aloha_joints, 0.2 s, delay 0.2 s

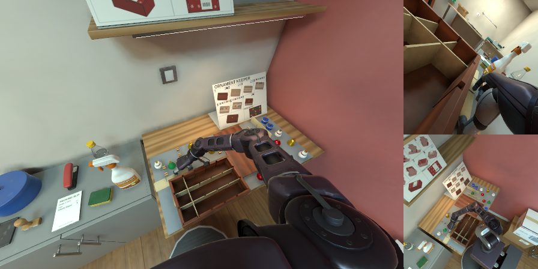R joints 58 29 -104 65 136 -37 -96, 448 -39 18, -1 15 -99, -9 98 15, 37, tips 13 5 95, 13 73 96, 5 36 63, -9 34 55, -18 32 50. Torso joints 826. Base. Head -20 50. Camera 123 -29 703, 60 -22 -77, -34 -94 0
[1.020, 0.500, -1.813, 1.139, 2.371, -0.654, -1.674, 0.46, 0.013, 0.005, 0.095, 0.013, 0.073, 0.096, 0.005, 0.036, 0.063, -0.009, 0.034, 0.055, -0.018, 0.032, 0.050, 0.826, 0.000, 0.000, 0.000, -0.350, 0.874]

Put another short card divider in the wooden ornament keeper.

[1.025, 0.448, -1.830, 1.148, 2.349, -0.610, -1.618, 0.45, 0.013, 0.005, 0.095, 0.013, 0.073, 0.096, 0.005, 0.036, 0.063, -0.009, 0.034, 0.056, -0.018, 0.033, 0.049, 0.826, 0.000, 0.000, 0.000, -0.349, 0.874]
